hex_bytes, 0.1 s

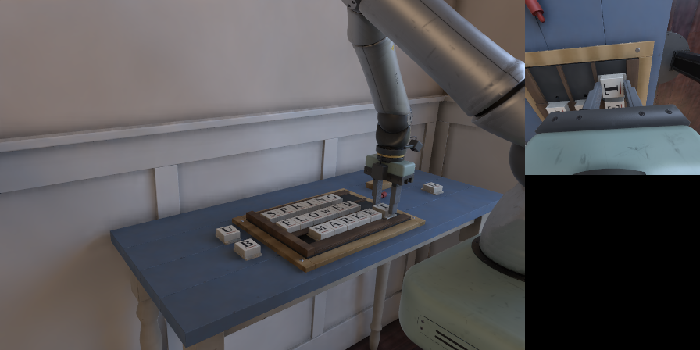R 309 372 899, 0 100 0, 58 0 -81, 39. Base. Camera 1212, 0 31 95, 100 -1 0

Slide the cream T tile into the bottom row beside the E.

8007FE80E800800800BA9800800800
